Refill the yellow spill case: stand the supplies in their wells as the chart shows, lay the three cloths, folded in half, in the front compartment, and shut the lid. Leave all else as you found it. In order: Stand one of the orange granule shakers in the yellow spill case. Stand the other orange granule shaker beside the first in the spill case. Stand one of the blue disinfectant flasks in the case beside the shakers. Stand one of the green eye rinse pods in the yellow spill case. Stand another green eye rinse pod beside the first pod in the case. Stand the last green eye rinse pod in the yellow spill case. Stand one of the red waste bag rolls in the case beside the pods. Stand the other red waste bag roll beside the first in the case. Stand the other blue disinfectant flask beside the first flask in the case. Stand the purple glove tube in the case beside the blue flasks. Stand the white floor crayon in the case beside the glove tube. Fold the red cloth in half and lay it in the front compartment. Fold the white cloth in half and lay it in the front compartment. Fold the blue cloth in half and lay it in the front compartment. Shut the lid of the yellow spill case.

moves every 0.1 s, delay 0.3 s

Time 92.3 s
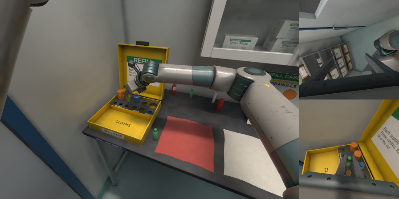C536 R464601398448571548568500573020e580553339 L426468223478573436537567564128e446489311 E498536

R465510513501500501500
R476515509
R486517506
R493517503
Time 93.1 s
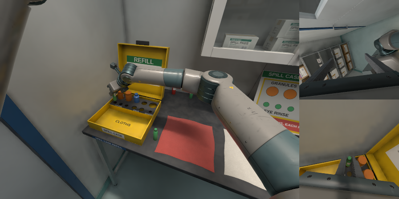C536 R442607407447570547567500575020e556557342 L426467223478574436537567564128e446488310 E498536

hold
hold
hold
R501499499
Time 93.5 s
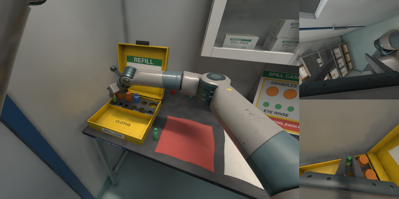C536 R442610407447570548567500574020e556559342 L426467223478573436537567564128e446488310 E498536

R502499499
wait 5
R500500499
R500502499
R500504499
R500505499
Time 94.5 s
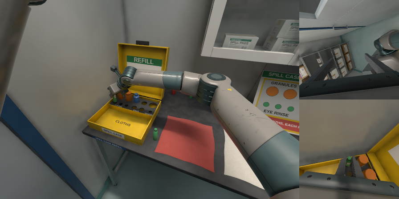C536 R442610407447570548567500574020e556559342 L426467223478573436537567564128e446488310 E498536

R500505499
R500504499
R500504499
R501504499
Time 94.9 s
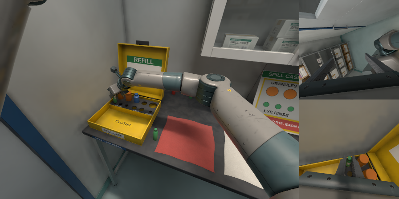C536 R442612407447570548567500574020e556560342 L426467223478573436537567564128e446488310 E498536

R501505499
R501506499
R501506499
R501507499
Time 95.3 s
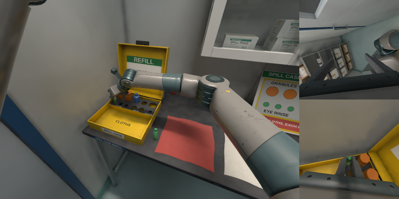C536 R442613407447570548567500574020e556561342 L426467223478573436537567564128e446488310 E498536

R500507499
R500507499
R500507499
R501506499
